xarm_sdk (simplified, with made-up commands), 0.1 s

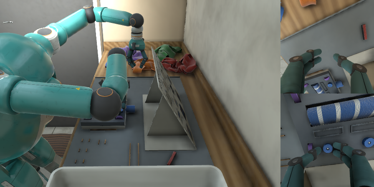R 419 32 66, 1 0 -100, 11 99 0, 30, tips 0 -24 146, 12 23 146, -12 23 147. L 497 360 134, 0 -1 -100, 89 -45 1, 30, tips 0 24 145, 12 -23 146, -12 -22 146. Base. Camera 490 -807 606, 2 87 -49, 100 -2 0
right.set_servo_cartesian([418.8, 32.3, 66.1, -179.8, 0.4, 173.6])
right.set_gripper_position(201)
right.move_thumb(0.0, -24.1, 145.5)
right.move_index(11.5, 23.0, 146.3)
right.move_middle(-11.5, 22.8, 146.7)
left.set_servo_cartesian([496.6, 359.5, 134.0, 179.6, 0.4, 63.2])
left.set_gripper_position(199)
left.move_thumb(0.0, 24.2, 145.2)
left.move_index(11.5, -22.5, 146.4)
left.move_middle(-11.5, -22.3, 146.1)
base.move(0.0, 0.0, 0.0)

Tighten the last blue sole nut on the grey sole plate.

right.set_servo_cartesian([419.8, 32.6, 66.1, -179.8, -0.1, 203.1])
right.move_thumb(0.0, -23.7, 145.7)
right.move_index(11.5, 22.6, 146.2)
right.move_middle(-11.5, 22.7, 146.8)
left.set_servo_cartesian([496.6, 359.5, 133.8, 179.7, 0.4, 63.2])
left.set_gripper_position(200)
left.move_thumb(0.0, 23.5, 145.5)
left.move_index(11.5, -22.6, 146.3)
left.move_middle(-11.5, -21.8, 146.1)
base.move(-0.1, 0.0, 0.0)
